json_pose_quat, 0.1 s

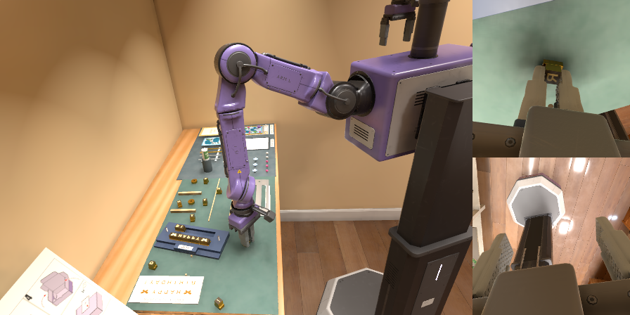R 376 -196 498, 0 0 -100, 0 -100 0, 94. L 56 538 38, 0 0 -100, 56 -83 0, 15. Base. Camera -594 673 729, 85 -18 -50, -26 -96 -11
{"right": {"position": [0.376, -0.196, 0.498], "rotation": [0.001, -1.000, 0.000, 0.000], "gripper": 0.094}, "left": {"position": [0.056, 0.538, 0.038], "rotation": [0.002, 0.957, 0.291, 0.001], "gripper": 0.015}, "base": [0.000, 0.000, 0.000]}

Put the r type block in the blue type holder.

{"left": {"position": [0.056, 0.538, 0.039], "gripper": 0.000}}
